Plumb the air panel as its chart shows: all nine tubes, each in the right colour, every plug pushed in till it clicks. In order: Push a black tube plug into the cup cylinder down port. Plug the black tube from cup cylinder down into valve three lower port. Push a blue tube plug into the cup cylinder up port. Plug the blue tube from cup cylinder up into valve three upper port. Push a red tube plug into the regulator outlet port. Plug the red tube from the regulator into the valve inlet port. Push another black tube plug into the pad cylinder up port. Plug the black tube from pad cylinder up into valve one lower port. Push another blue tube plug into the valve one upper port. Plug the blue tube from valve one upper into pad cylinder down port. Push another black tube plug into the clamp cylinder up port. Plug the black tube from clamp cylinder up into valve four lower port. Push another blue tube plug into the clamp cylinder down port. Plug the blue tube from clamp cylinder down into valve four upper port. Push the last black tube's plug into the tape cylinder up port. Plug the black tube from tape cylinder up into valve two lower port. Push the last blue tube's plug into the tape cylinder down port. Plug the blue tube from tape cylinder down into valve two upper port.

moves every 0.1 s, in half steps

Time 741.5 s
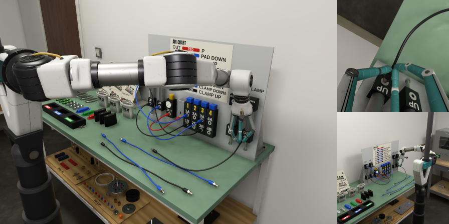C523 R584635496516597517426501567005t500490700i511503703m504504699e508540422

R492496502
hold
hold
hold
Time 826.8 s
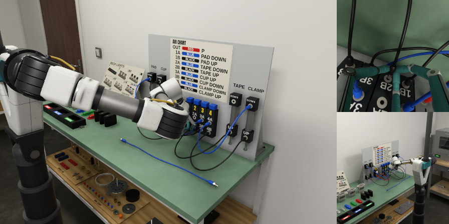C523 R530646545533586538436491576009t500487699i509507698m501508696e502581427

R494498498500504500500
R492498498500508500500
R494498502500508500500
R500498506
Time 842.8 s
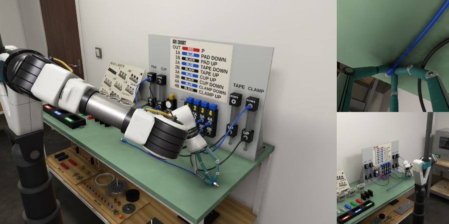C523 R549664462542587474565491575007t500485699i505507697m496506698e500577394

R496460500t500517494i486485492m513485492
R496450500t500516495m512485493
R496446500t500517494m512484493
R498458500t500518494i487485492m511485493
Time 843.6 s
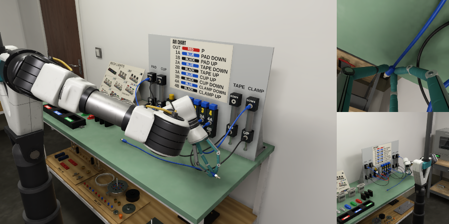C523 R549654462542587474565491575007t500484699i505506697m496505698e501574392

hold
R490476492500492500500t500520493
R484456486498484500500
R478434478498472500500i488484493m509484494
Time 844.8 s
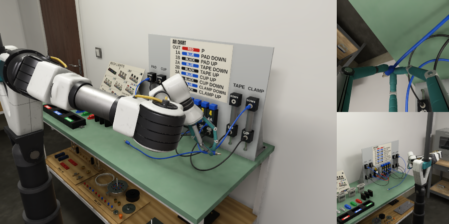C523 R546628463549587496517495598007t500483699i504506698m495504698e497559375

R513440546498452500500
R515442548498452500500e502476500
R517442550498452500500
R517442550498454500500
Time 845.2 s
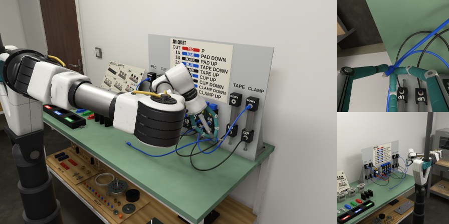C523 R548618471549587509489496599007t500483699i504506698m494504698e497556375

R517442550498454500500i491483493m506484495
R517442550498452500500
R517442552498452500500
R517442552498452500500
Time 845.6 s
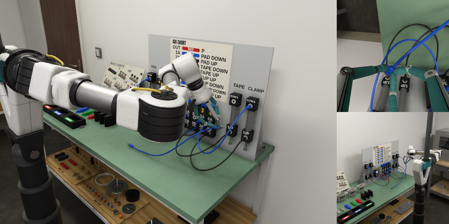C523 R551609480544587520463498593007t500483699i504505698m494504698e498554377

R517442552498452500500
R519446552498452500500
R523446554498452498500
R527450560498454498500
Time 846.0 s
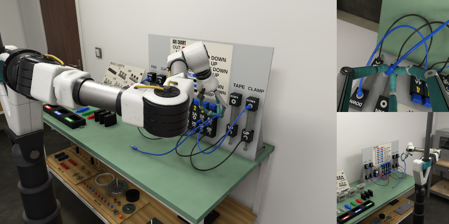C523 R555601490537588530439499579007t500483699i504505698m494504698e501553382

R535452568498458498500
R543468573498470500500
R547482573498482500500
R543498561
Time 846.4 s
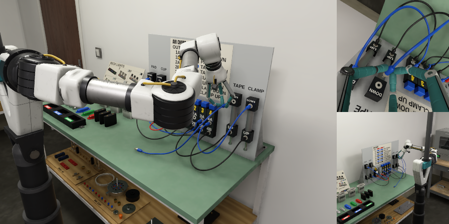C523 R561595502531588536425500566007t500483699i504505698m494504698e505554394

R535502548
R520504526
hold
hold
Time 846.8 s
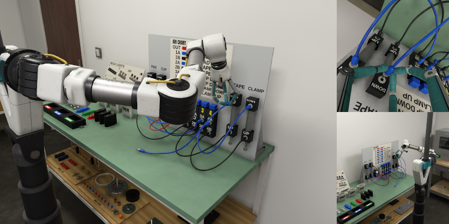C523 R566596508530588536424500565007t500483699i504505698m494504698e506555401

hold
hold
hold
hold
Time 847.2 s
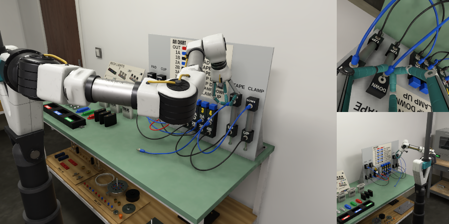C523 R566596508531588536424500565007t500483699i504505698m494504698e506555401

R498498504500490500500
R502498508500484500500
R506498512500484500500i492482493m506485496
R506496512
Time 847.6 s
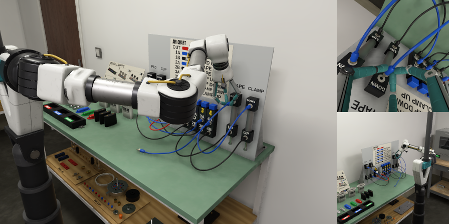C523 R567596509528588538420500559008t500483699i504505698m494503698e507555402

R506496512
R506496512
R506496512
R508496514e504492518
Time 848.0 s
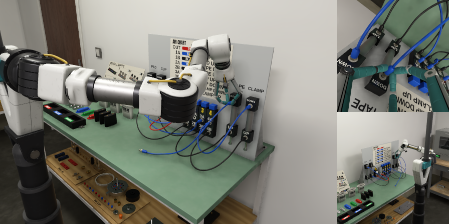C523 R569596511527588538419500559008t500483699i505505698m494503698e507555404

R508496514e504492518
R508496514i490482492m507485494e504496520
Rt501524491i487480490m510483492
Rt501527490i484478489m512481491
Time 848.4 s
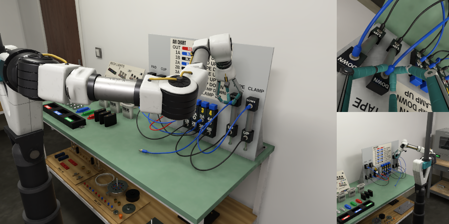C523 R570596512527588538419500559007t500482699i505504697m495503698e507554407

Rt501528489i483478487m513480490
Rt501528489i483478488m512480491
Rt501528489
hold
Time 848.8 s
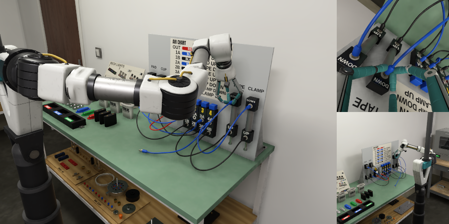C523 R570596513528588538419500559007t500482699i505504697m495503698e507554407

hold
hold
R498498502t500514495i491489495m506491496
R496498500t500500501i500500501m500500501
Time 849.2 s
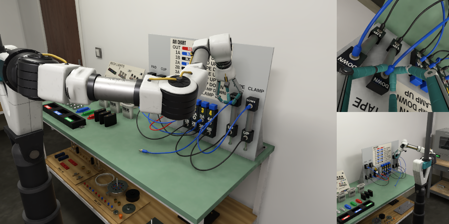C523 R570596512528588538419500559007t500482699i505504698m495503698e507554407

R494498498t500499500i501500500m499501500
Rt500499500i501500500m498501500
Rt500499499i501500499
R494496498498500502500t500498500i502501500m497501500
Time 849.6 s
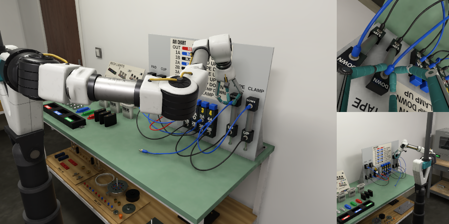C523 R570596512528588538419500559012t500479699i507506698m493504698e507554406

R490496496488506508500t500495500i510505500m491505501
R486496492478512516500i511505501m490506501
R482498490470516522500t500498500m492505501
R482496490470518524500t500503500i499498501m503498500
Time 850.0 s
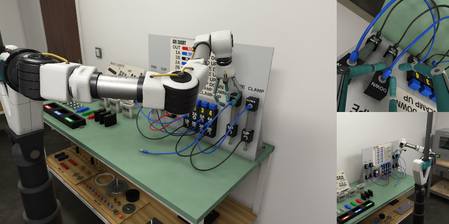C523 R568597510521594526423500564030t500475699i517511699m483510699e508553412

R486496490478512518500t500504500i498498501m504498500
R490496492t500504500i497498500m504498500
R496498492494502504500t500504500i496498500m504498500
Rt500504500i496497500
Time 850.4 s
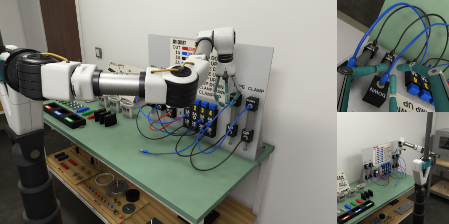C523 R567597508516597518426500567018t500481699i513508699m489506699e509551419

R500496498t500504500i496498500m504498500
R500498500t500504500i496498500m504498500
R500496500t500504500i496498500m503498500
Rt500504500i496498500m504497500
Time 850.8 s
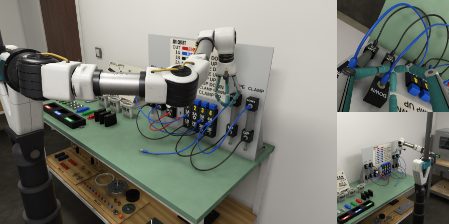C523 R567597508516597518426500567008t500486699i508505699m494505699e509550420

R498496502t500504500i496497500m504497500
R498496502t500505500i496497500
R498494504t500505500i496497500m504497500
R500492504t500506500i495497500m505496500
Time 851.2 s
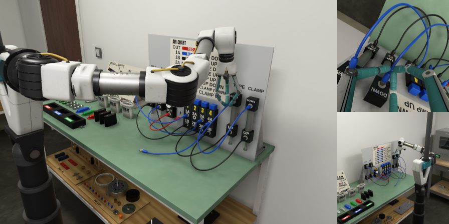C523 R567597509516597518426500567004t500487701i506504701m496504701e509550420

R502492508t500502499i494496499
R506494512i493496499m505495499
R508494514t500513496i487492494m512491494
R508494516t500529489i468482482m529481482
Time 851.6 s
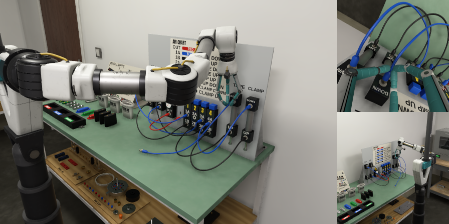C523 R568596509515597517426500567003t500487700i507502702m500503701e509550422

R508494516t500541480i451474467m543472468
R508496516t500543477i448472462m546470463
R508496518t500541479i450473465m543472467
R510496520t500537482i453475469m538474472
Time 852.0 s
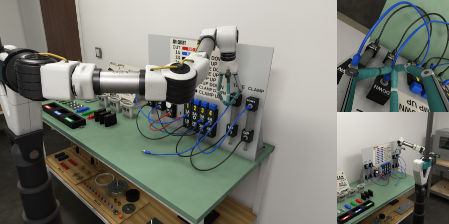C523 R569596510515597517426500567001t500491699i508502702m504502697e509550424

R512496524t500532486i456478473m533477478
R510496522t500529487i460480476m529480481
R504496514t500523491i466483482m522483487
R498498506t500518494i472487486m516486491
